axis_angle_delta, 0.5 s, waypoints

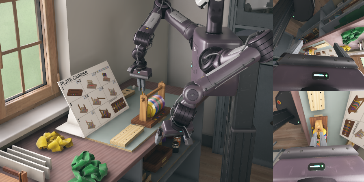R 375 -210 233, -7 -12 -99, 87 -49 0, 9. L 259 366 239, 15 -55 -82, 96 27 0, 110. Base. Camera 387 1724 973, 1 -93 -36, -100 -1 0

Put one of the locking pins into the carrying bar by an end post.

right position: 0.0 -0.2 -0.4; rotation: 0.22 -0.58 -0.79 0.2; gripper: 0.0
left position: 0.0 0.0 0.0
base: 0.0 0.0 0.0
